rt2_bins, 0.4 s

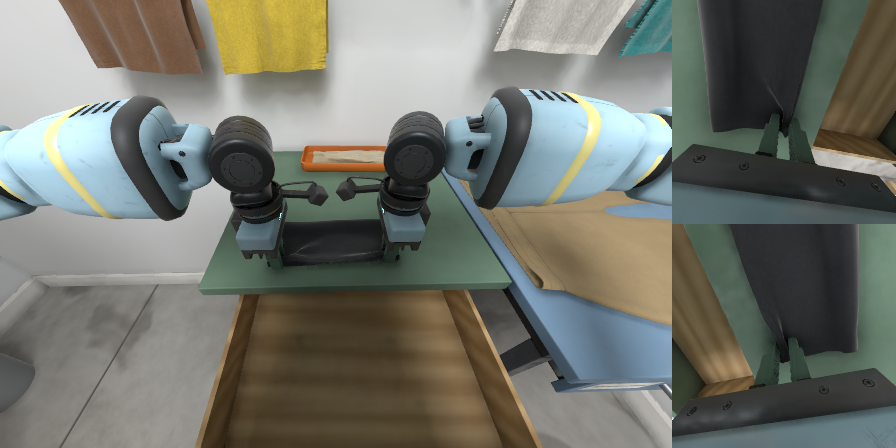R 505 -100 815, 0 -1 -100, 100 1 0, 14. L 491 108 815, 2 -1 -100, -100 0 -2, 14. Base. Head 0 45. Camera 241 0 1154, 71 0 -71, 0 -100 0

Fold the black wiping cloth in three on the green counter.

0 131 128 127 128 128 130 238 131 128 128 128 127 127 240 128 128 128 128 128
